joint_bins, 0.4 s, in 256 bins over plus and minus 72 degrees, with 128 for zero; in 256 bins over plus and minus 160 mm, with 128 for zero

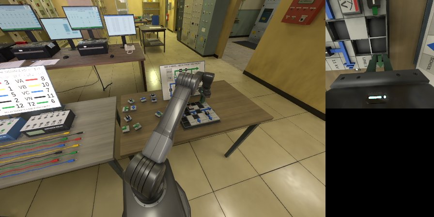R joints 44 72 28 0 80 -133, 542 -567 841, -1 0 -100, 100 -2 -1, 19. Torso joints 423. Base. Head -16 43. Camera -89 -26 1469, 70 -20 -69, -28 -96 0

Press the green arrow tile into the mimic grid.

128 127 127 128 130 128 39 128 128 128 128 128 128
